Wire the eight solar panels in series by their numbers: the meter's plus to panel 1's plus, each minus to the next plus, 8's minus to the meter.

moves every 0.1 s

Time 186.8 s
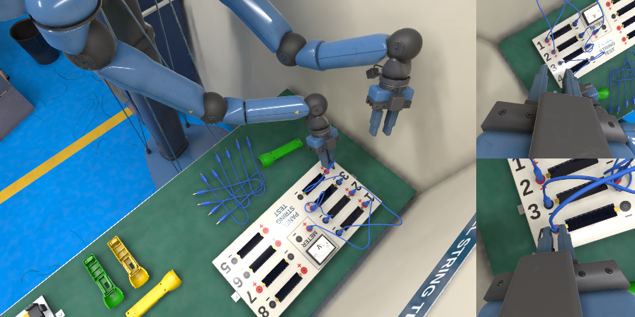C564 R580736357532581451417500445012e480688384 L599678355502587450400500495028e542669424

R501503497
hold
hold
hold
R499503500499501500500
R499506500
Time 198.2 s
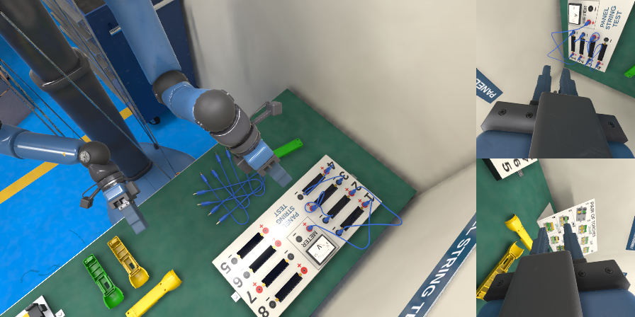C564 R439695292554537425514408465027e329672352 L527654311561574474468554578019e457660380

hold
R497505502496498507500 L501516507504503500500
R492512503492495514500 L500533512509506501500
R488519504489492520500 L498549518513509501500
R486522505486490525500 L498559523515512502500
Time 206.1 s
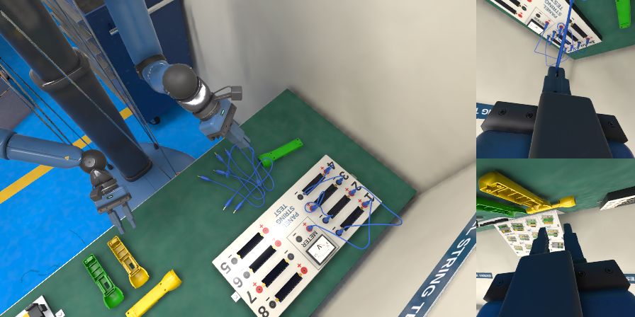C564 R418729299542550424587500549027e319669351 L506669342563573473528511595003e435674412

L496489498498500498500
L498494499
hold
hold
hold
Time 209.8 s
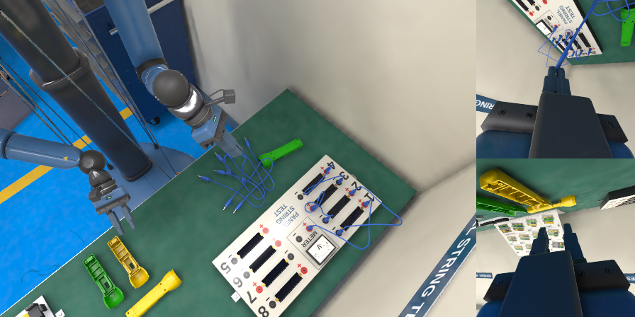C564 R417729298542550424587500549027e319669352 L501669333560574471512528595003e436673408

R496497496 L481506469485481513500
R496497495500499500500 L478506463483477514500
R496497495 L475507459482474516500
R495496494 L472507456481471517500
R495496494 L470507455481469517500
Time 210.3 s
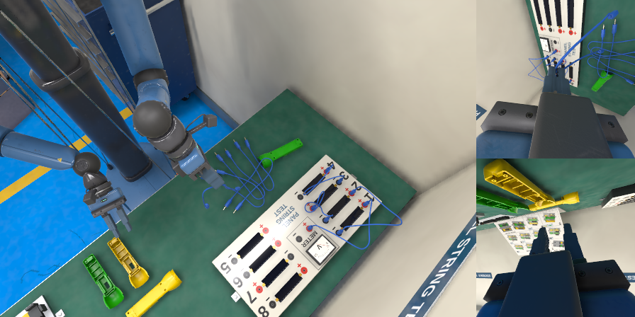C564 R415727296543550425587500549027e317668355 L488673313552581472460552575003e438669393

R495496495 L470506458483469516500
R495496495 L472505461485470515500
R496497496 L476504465486473513500
R496497497 L479504471488476510500
R497497497 L483503477491481508500
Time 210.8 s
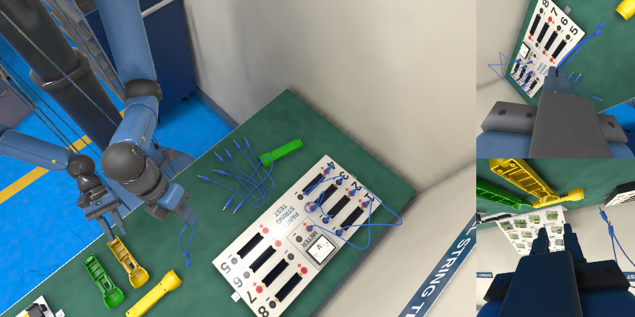C564 R412725293543550425587500550027e315667358 L473676292545586475418551527003e436662377

R498498498 L486502482493485506500
R499498499 L490502487495488505500
R499499499 L492503490496492503500
R499499499 L495509494498495502500
L496515497499497502500
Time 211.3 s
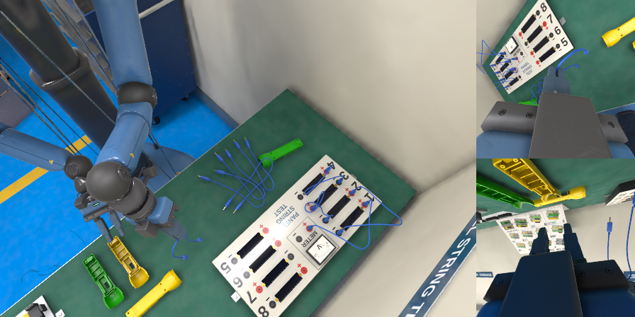C564 R411724292543550425587500550027e315667359 L468679285543587477411545505003e435659371

L496522499501498502500
R500500500 L495528500502499502500
L491529501503500502500
L486526503504500502500
L481523506505500503500
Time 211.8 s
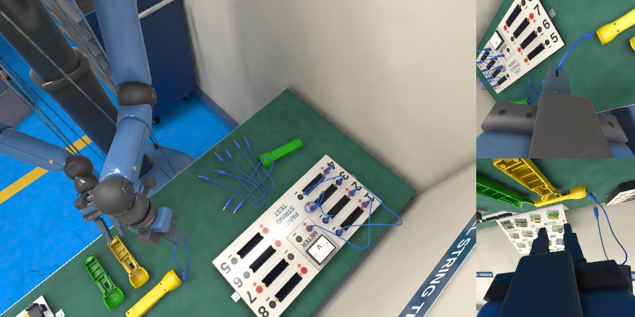C564 R411724292543550425587500549027e315667359 L464693285540590482409542505003e433660373

L478522510506500503500
L478522518507500504500
L480522526508500505500
L483522532509500505500
L484523536510500505500
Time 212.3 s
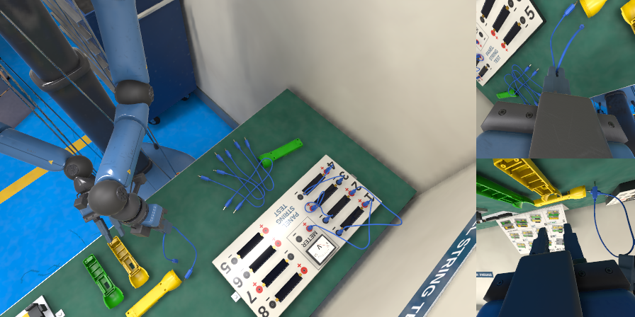C564 R411724292543550425587500549027e315667359 L453704295534594493407534510003e430664378

L485527536511500506500
L486530534511500506500
L487533532511500506500
L488535531511500506500
L488536530511500506500
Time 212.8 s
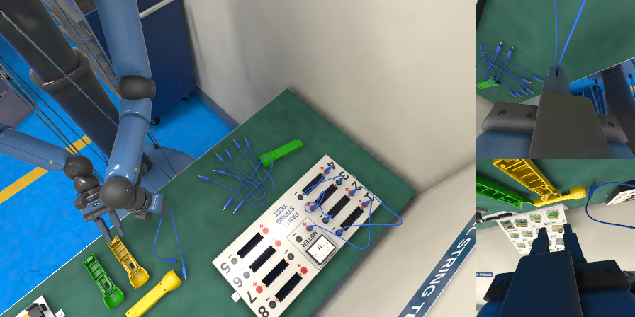C564 R411724292543550425587500549027e315667359 L445722315523596515403520516003e430667387

L489535528511500506500
L491534523510500506500
L492533518509500505500
L493533514509500505500
L494531512508500505500
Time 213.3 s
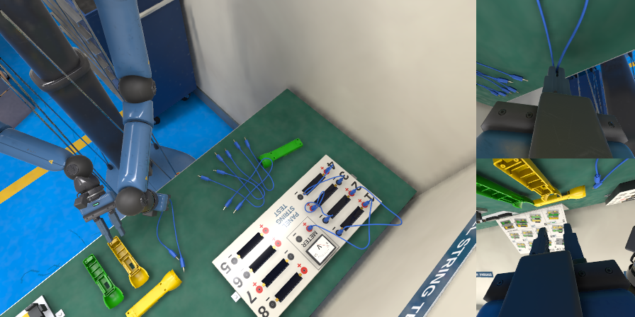C564 R411724292543550425587500549027e315667359 L440742327513593534402507519003e430667385

L495525509506500504500
L496520507505500503500
L497512504503500502500
L499506502501500501500
hold
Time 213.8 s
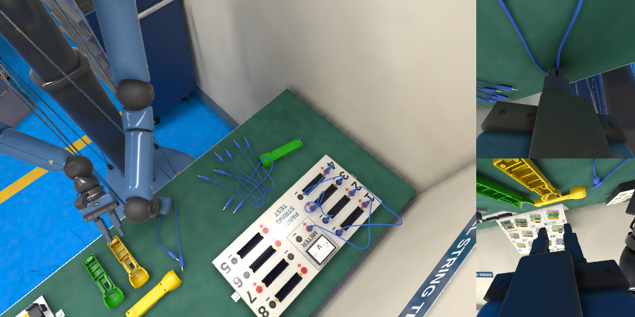C564 R411724292543550425587500549027e315667359 L438751331508591541402500519003e431664379

hold
hold
hold
hold
hold
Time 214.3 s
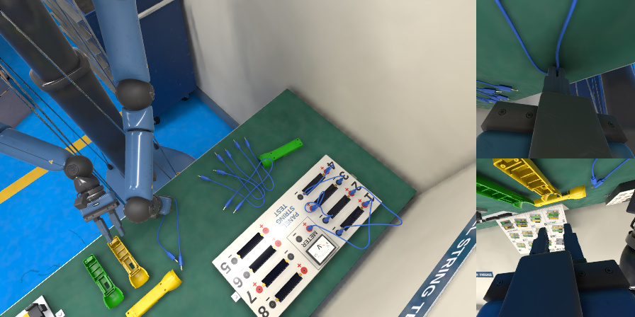C564 R411724292543550425587500549027e315667359 L438752331508591541402500519003e431664379

hold
hold
hold
hold
hold
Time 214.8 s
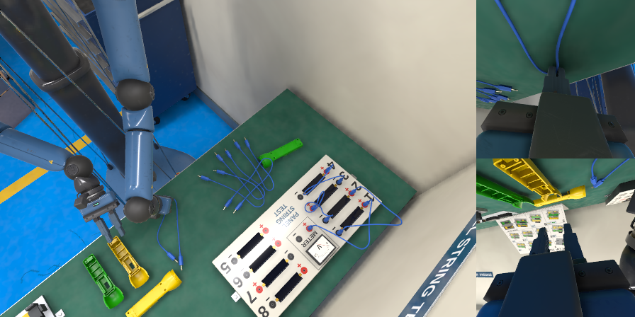C564 R411724292543550425587500549027e315667359 L438752331508591541402500519003e431664379

L500500500501500500525
hold
hold
hold
hold
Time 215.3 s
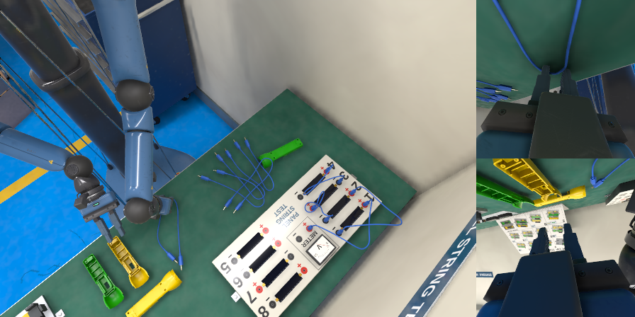C564 R411724292543550425587500549027e315667359 L438752331508590542402500519028e431663378

hold
R500500500500500500507 L499496498500500500507
L499486494
R500499500502502497500 L498478487499502501500
R500498500506506491500 L497473479497506502500
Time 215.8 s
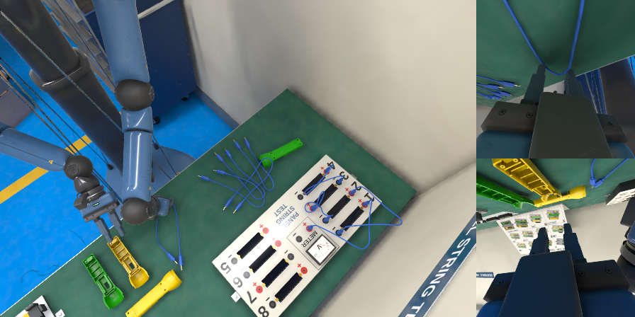C564 R411724292543550425587500549027e315667359 L438748329508591542402500520035e430663378

R500498500511512484500 L496474471494512503500
R500497500517519476500 L496479465491518505500
R500496500521523470500 L496485463490523506500
R501495500522525467500 L496487461489525505500
R501495500523527466500 L496487460488526504500
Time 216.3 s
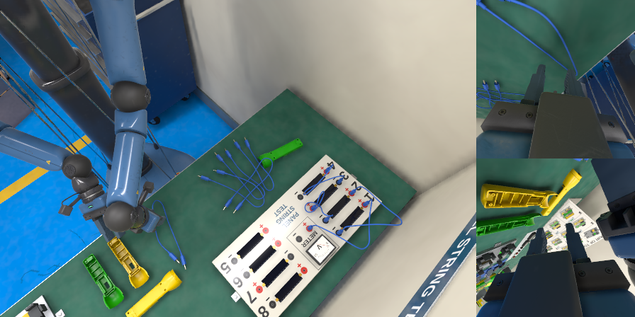C564 R411723292541554427584446507034e315667360 L435735309511597522416498554035e429661374

R500495500523527466500 L495487461488527503500
R500496501523527467500 L495487461487527501500
R500496501523528468500 L496486461487527500500
R501495501523529468500 L496486462487527499500
R501495500522529468500 L495485462487527497500
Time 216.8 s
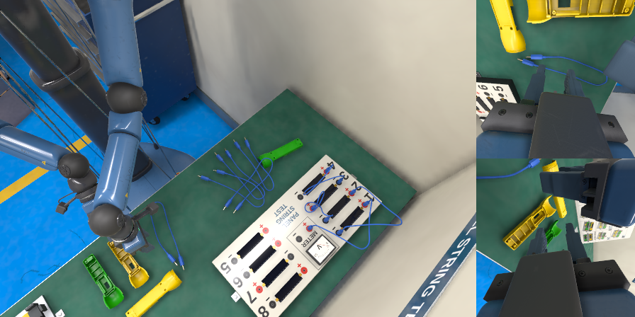C564 R412720292539560430524420444034e316667361 L433728287513599492454513588035e427659371

R501495500522529468500 L495485463487527495500
R500495501523530468500 L495484463487527494500
R500496501521528471500 L496485466488524494500
R500496500517523477500 L497487472490519494500
R500498500512516484500 L498491482493513496500
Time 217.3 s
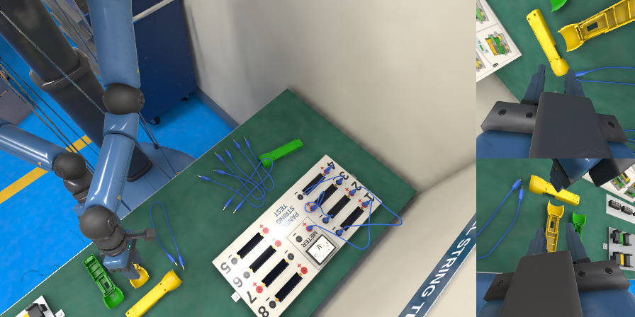C564 R412718292538565435451455426034e317667362 L430720268513592464499536593035e426658369

R500499501505508493500 L499496492496507498500
R501499501501502498500 L500499498
R501499500
hold
B500502498
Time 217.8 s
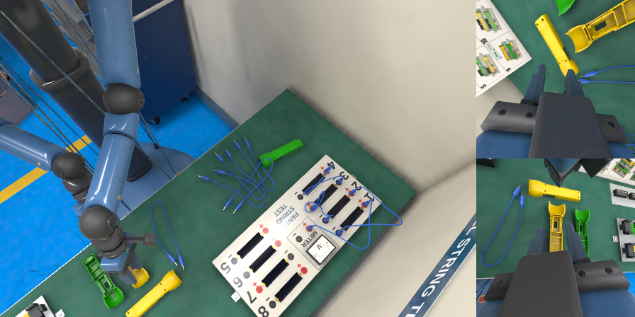C564 R412718292538566435443462427034e317667362 L430719266512591460506539592035e426658369

B500511490
B501525477
B502539465
B502547458
B502550456
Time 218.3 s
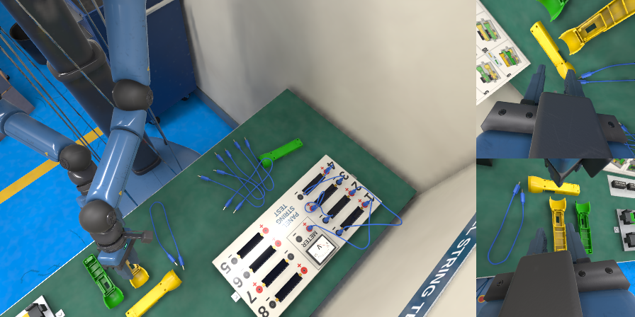C564 R412718297533566433437462432034e325667378 L428719269510591460513539591035e435658374

B503547458
B503538465
B501525476
B500511488
B499506493
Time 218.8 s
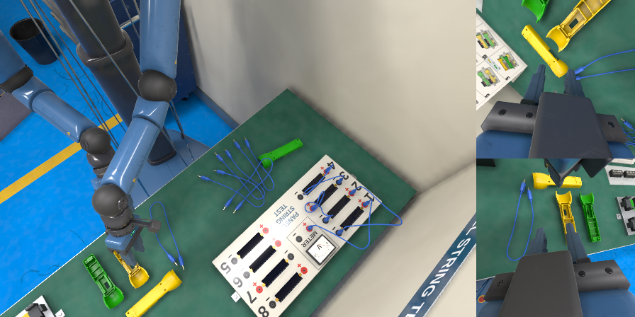C564 R417717307524566428429461441034e338667395 L429719278503591458525540588035e446658379

B497513487
B495527475
B493539466
B493545461
B493547460
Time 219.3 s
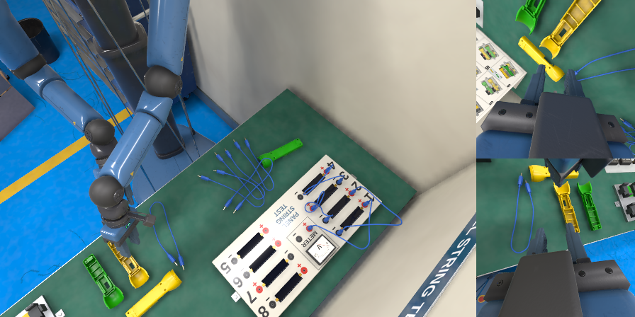C564 R416718316517566427423462448034e347667412 L425719285500591458534539586035e453658385

B493544461
B494536467
B496525476
B498512487
hold
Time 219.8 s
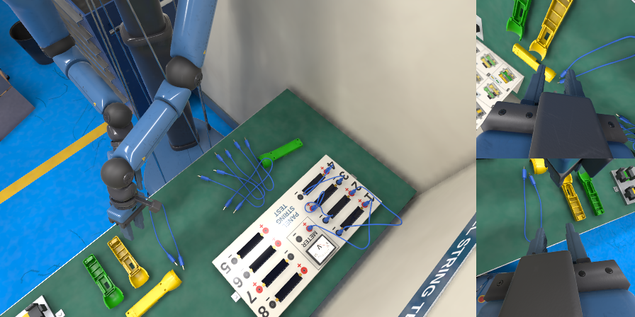C564 R420717327508566425418462457034e361667429 L425719295495591458542540581035e464658390

hold
hold
hold
hold
hold
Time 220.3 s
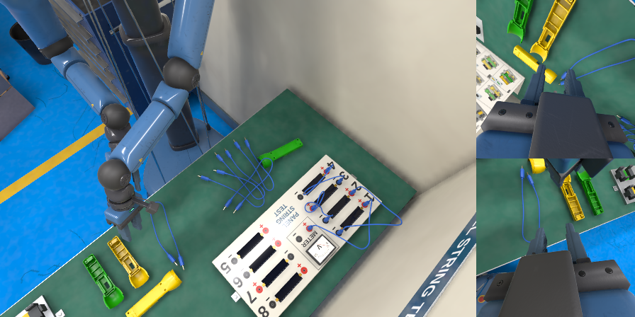C564 R418718326509566425418462457034e360667429 L424719295495591459543539581035e463658390

R501502501 L501501501 B500500500
R500508500e500508500 L499508500e500508500
R499516499e500517500 L499517499e500517500
R498523499e500521500 L499523499e500521500
R500525500e500521500 L500525500e500520499
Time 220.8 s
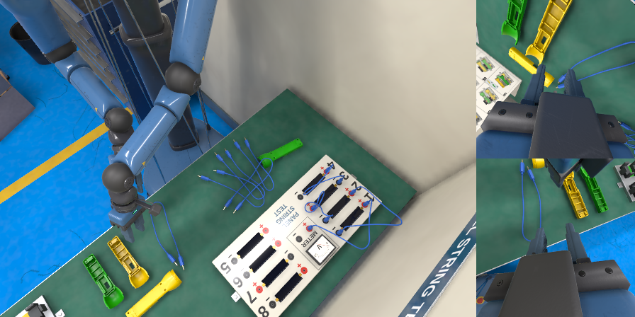C564 R418724326509566425418462457034e360673429 L424726295495591459543539581035e463664390

R501522501e500520500 L501522501e500520500
R501519501e500520500 L501519501e500520500
R500519500e500520500 L500519500e500520500
R499518500e500520500 L499518500e500520500
R499513500e499519501 L499513499e500520501
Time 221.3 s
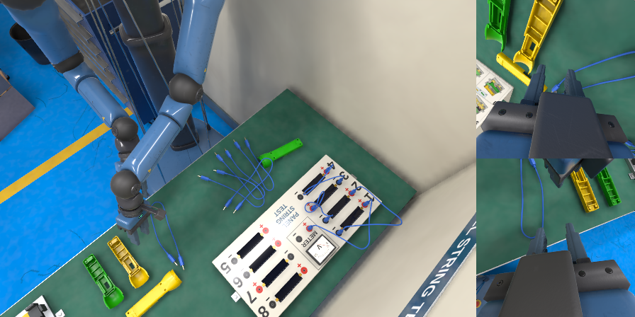C564 R419736326509566425418462457034e360684428 L424737295495591459542539581035e463675390

R500506500
hold
hold
hold
hold
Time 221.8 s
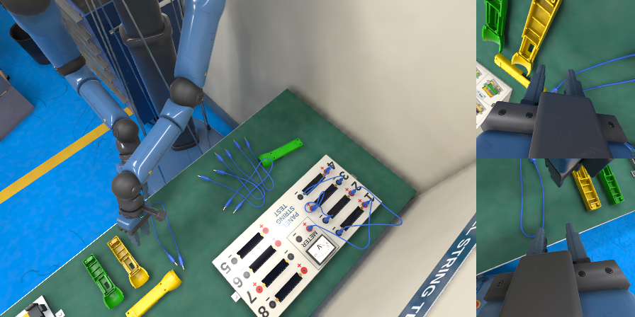C564 R419737326509566425418462457034e360687429 L424739295495591459543539581035e463677390

R511503494502505497500 L514500492497503499500
R524505487504511492500 L530500483494506498500
R534507479508520486500 L543500477493507498500
R539509473513528480500 L550500474491508498500
R535508471517531476500 L548499476490509498500
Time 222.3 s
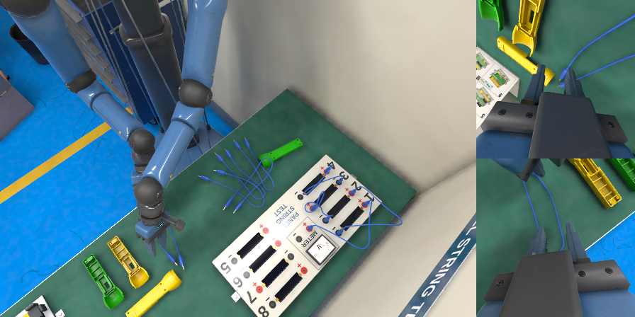C564 R430740319503571430405480475034e373693413 L438738287493587451551545574035e471680390

R527506472518531473500 L541499480491508498500
R518504474518530470500 L532498485491507497500
R512503475517528467500 L525498489491507495500
R509501477515527466500 L519499491490507492500
R508500479514527465500 L516499493490508490500
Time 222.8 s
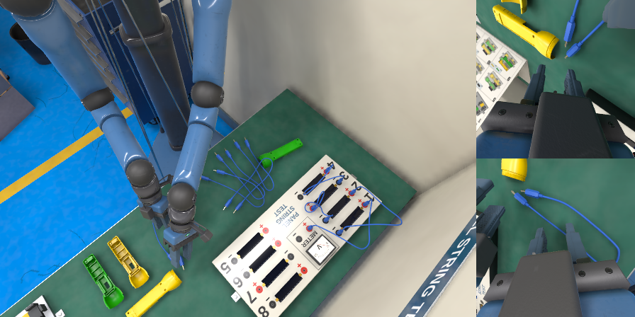C564 R442743303519587454416538538034e388694397 L458738277491577436566553554035e478682392

R507499481512527464500 L513500495490509488500
R505498482511527464500 L511500496490509487500
R504497483512527465500 L508500498490509485500
R504497484513527465500 L506500499490510483500
R505499485515528465500 L505501500491511482500
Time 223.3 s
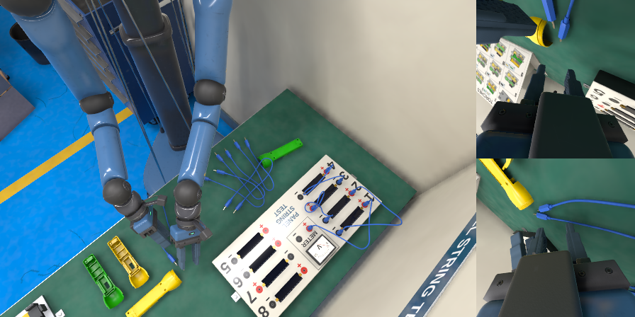C564 R445742292552573455485560579034e387694394 L464738275497565424586540531035e479684397

R504500485517528466500 L504501499492511481500
R505501485519528467500 L503501500492512480500
R505504485521527468500 L501502501492512480500
R504504487519522473500 L500501501493511483500
R502503490515517479500 L499500501495509486500
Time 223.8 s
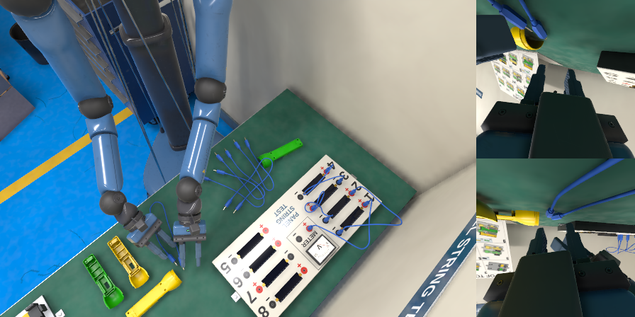C564 R447744284566554447554516583034e388693390 L465739275501553415599509506035e479686400

R501503494510511487500 L500501501497505491500
R501502497505505493500 L500501501498502496500
R501500499502502497500 L500500500499501499500
hold
L500499500500500500500
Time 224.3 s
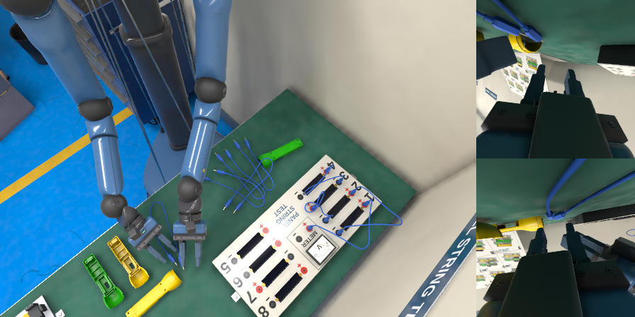C564 R448744282567550445564499577034e388693389 L465739275501550413600500501035e479686401

hold
R500500500499501501493
R500503497499505501500
R500506494499509500500
R499509496500507500500
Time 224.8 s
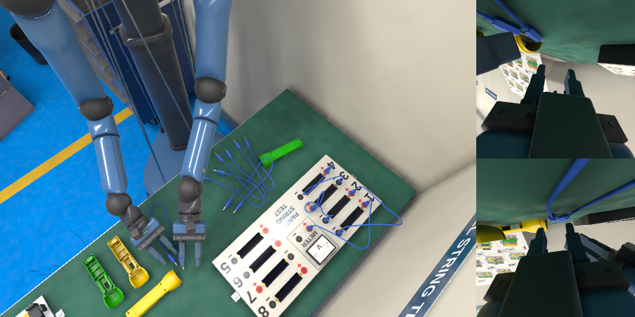C564 R448746281562550439570501571027e388693389 L465739275501550413600500501035e479686401

R500510499
R500509500
R500507500
R499504500
hold
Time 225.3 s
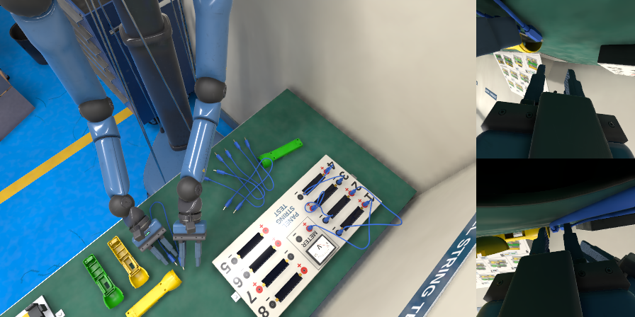C564 R448750280561550439571501571027e389693388 L465739275501550413600500501035e479686401

hold
R500500501500500500473
hold
hold
hold
hold
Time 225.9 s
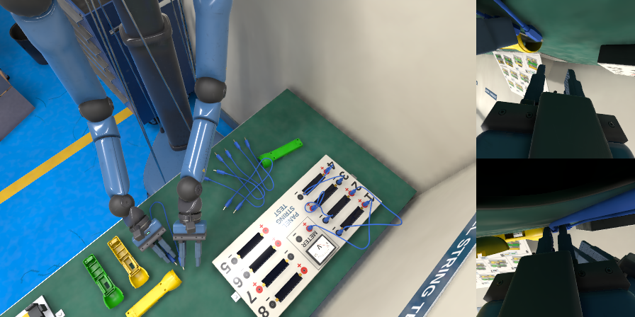C564 R448750281561550439571501571012e389693388 L465739275501550413600500501035e479686401

hold
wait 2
R500493500
R501483500 L499500501
R501468500 L496502503500499500500
R501456500500499500500 L493503505500497499500
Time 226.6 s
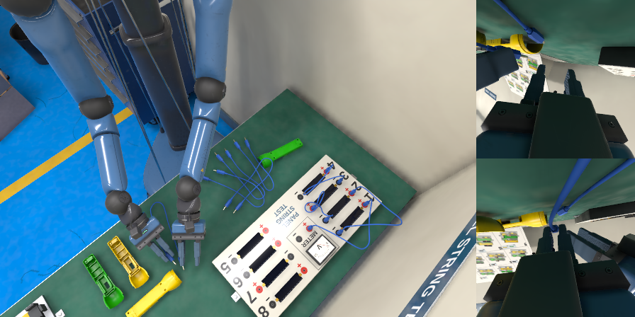C564 R448740281561550439571501571012e388693390 L464740276502550413600500502035e479687401

R499449500501500501500 L490504506500496499500
R496446500502503502500 L488505506500495500500
R494445501502506503500 L487505504500493500500
R493447502501507503500 L487505503500493500500
R494454502501507501500 L488506502500494500500
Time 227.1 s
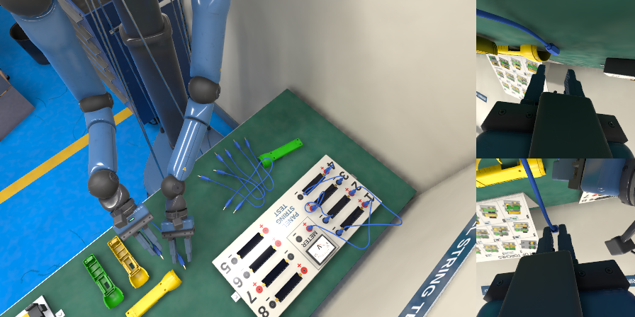C564 R445711281553554435576502565012e388694393 L457743278512550414599499513035e475685400

R496464502501507500500 L490505502500495500500
R498478501500505500500 L494503501
R499489501500503500500 L497502500500499501500
hold
hold
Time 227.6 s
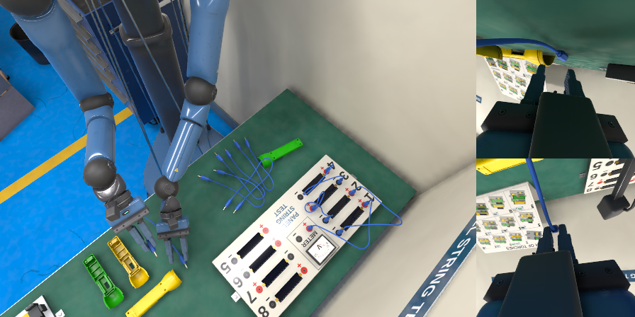C564 R444703282549555432581501559012e388694393 L455744278515550415599500517035e472684398

R500499500
R500499500
hold
hold
hold
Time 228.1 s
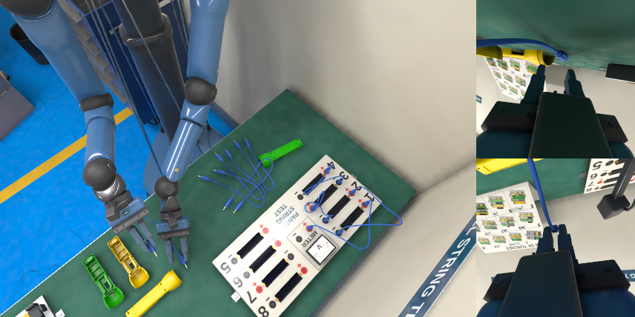C564 R444702282549555432581501559012e388694393 L455744278515550415599500517035e472684398

hold
L501501501503492501492
L502503502506484502500
L502504502507481502500
L502506502506482501500
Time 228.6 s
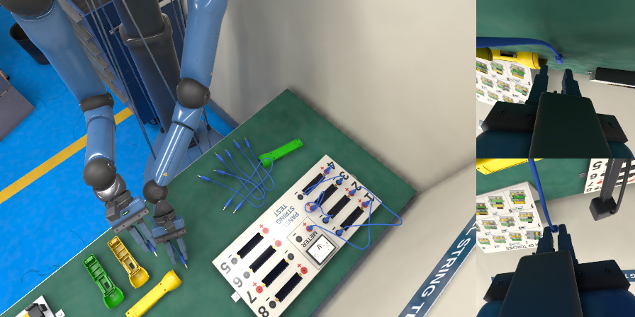C564 R444702282549555432581501559012e388694393 L456746279531557424592500538027e467680392

L502508501504489501500
L501510501
L501509501
L500506500500500500474
hold
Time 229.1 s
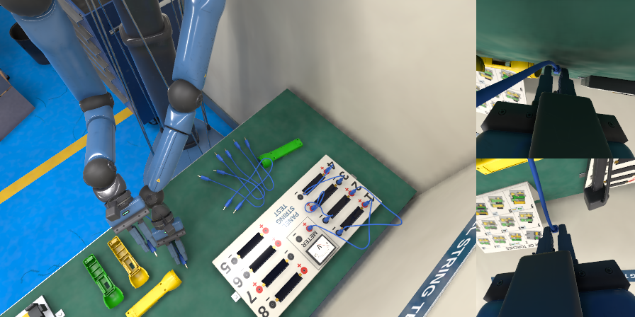C564 R444702282549555432581501559012e388694393 L456750279536559428590500544013e463673384

hold
L500501500
hold
hold
hold
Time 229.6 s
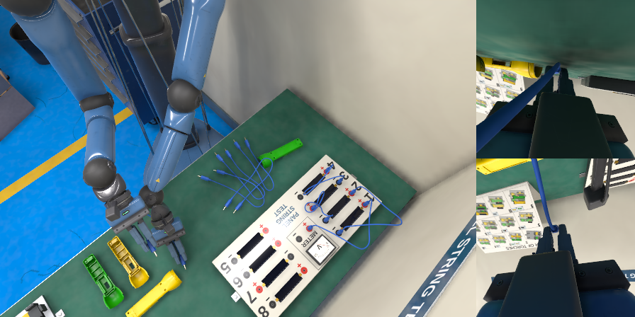C564 R444702282549555432580501559012e388694393 L456750279536559428590500544013e463673384

hold
hold
hold
hold
hold
hold
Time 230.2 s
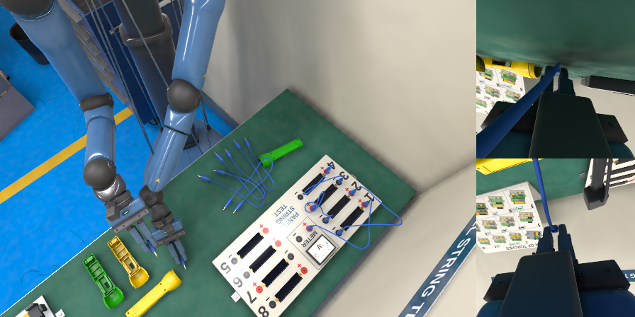C564 R444702282549555432581501559012e388694393 L456750279536559428590500544013e463673384

L500494500
R502499500499498503500 L503486501499498502500
R508494501494491512500 L513479505495490510500
R515488502488483521500 L523476512491480518500
R520485502484477528500 L531476518489473524500
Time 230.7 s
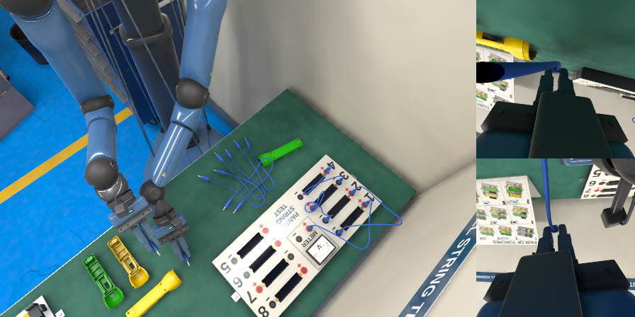C564 R447700282548557434570520569012e389693390 L461742282538560429581516557013e468681393

R523485503483473531500 L536476523488470528500
R524487504483472531500 L538476526488468530500
R525489504483472530500 L539476528488467531500
R527493505485472528500 L539476530489467532500
R529498507487472526500 L539476531491468532500
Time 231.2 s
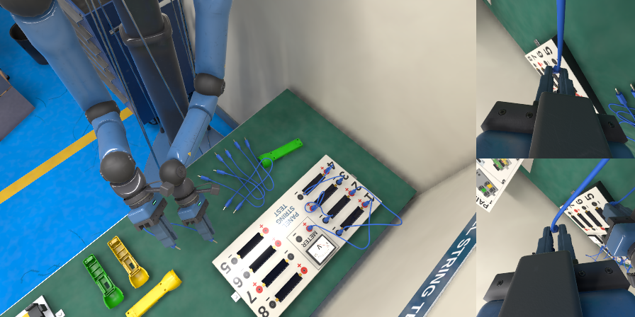C564 R461694284547565440503567574012e397691381 L482729296540569440513560579013e479689409

R532504509488472524500 L541476531492468532500
R534509511489472523500 L541476532492468532500
R537515513490471523500 L541476534492468531500
R539521515491471523500 L542476537492468531500
R541525517491471523500 L542476539491468530500
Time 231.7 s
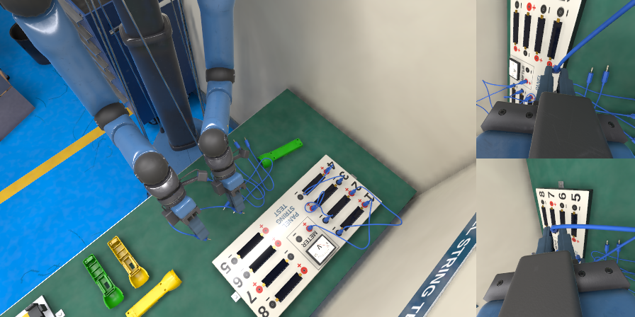C564 R481701290545575451438566543012e407687375 L504716315526582449434554553013e487693421

R543528518491470524500 L541477540490469527500
R544532520490469525500 L542479540490469525500
R545534521489468525500 L545481539491469523500
R546534522488467524500 L548485536491469520500
R545533523488467523500 L550491531492469517500
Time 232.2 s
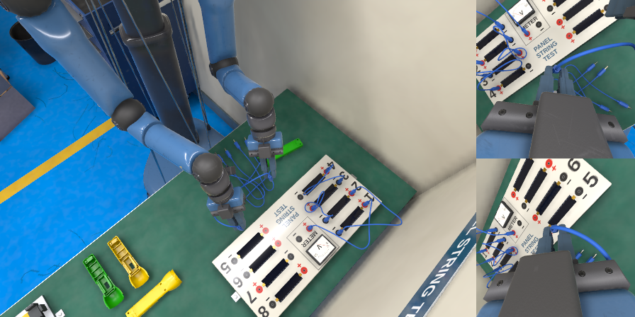C564 R506718301533585459406529484012e423680373 L528705336518582446402518495013e489694432

R538529522489470520500 L547501524493473513500
R529522518491475516500 L540513517495479509500
R517513512494484510500 L528528508497486505500
R508506507497492504500 L516541499498493502500
R503504502499497501500 L509547494499497501500
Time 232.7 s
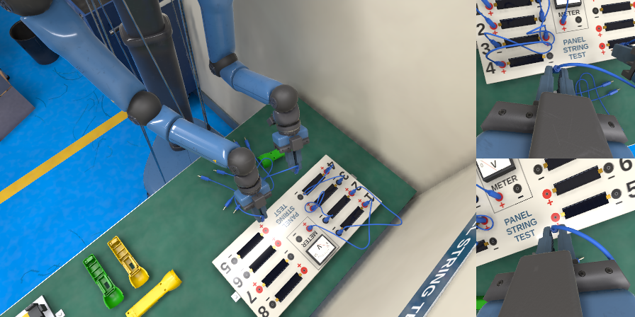C564 R520729309527587458416500446012e434674373 L547716343523581446408500461013e488694436

R502504498 L507547490500499500500
R504507494500500500500 L509540486
R506512491 L511530483
R506514490 L512518483
R505512491 L511509486
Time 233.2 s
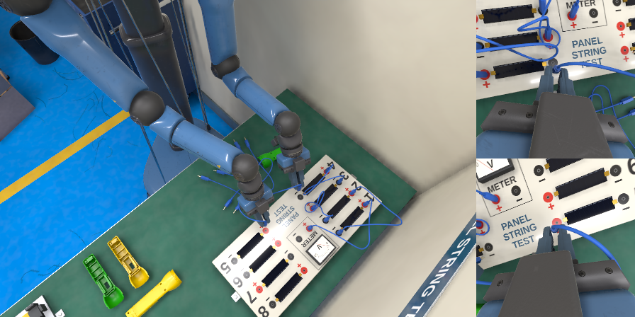C564 R522734306527587458416500445012e438670370 L552735336523581446408500460013e491694431

R503508494 L507503491
R501504497 L503501496
hold
hold
hold
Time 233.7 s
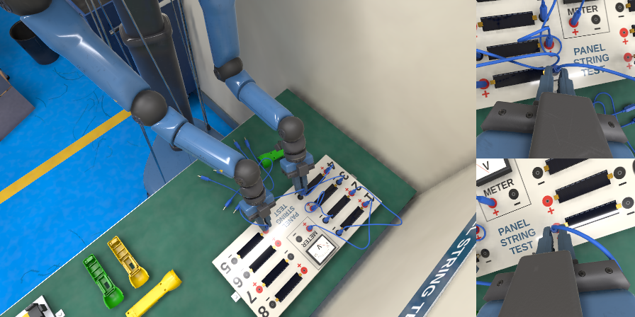C564 R523737304527587458416500445012e440667369 L554736333523581446408500461013e493694429

hold
R500503499 L500504499
R500506499499500500500 L500508498
R500506499 L500508499499501501500
R500506500 L500506500
